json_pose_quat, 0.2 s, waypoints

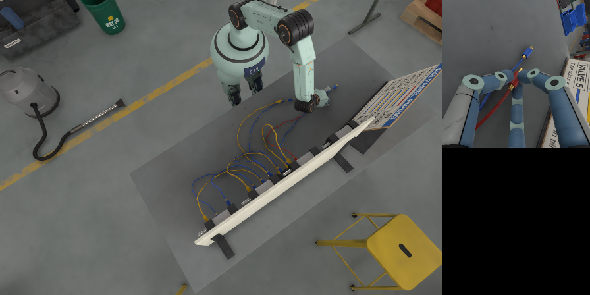R 456 180 883, -13 80 -58, 82 42 40, 9, tips 0 -13 146, 9 5 145, -11 9 146. Base. Camera 835 -601 2083, -35 14 -93, 55 83 -8
{"arm": {"position": [0.456, 0.180, 0.883], "rotation": [0.262, -0.388, -0.800, -0.376], "gripper": 0.009, "thumb": [0.000, -0.013, 0.146], "index": [0.009, 0.005, 0.145], "middle": [-0.011, 0.009, 0.146]}, "base": [0.000, 0.000, 0.000]}

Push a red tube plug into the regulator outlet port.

{"arm": {"position": [0.456, 0.177, 0.906], "gripper": 0.000, "thumb": [0.000, -0.008, 0.143], "index": [0.008, 0.005, 0.145], "middle": [-0.005, 0.001, 0.142]}}
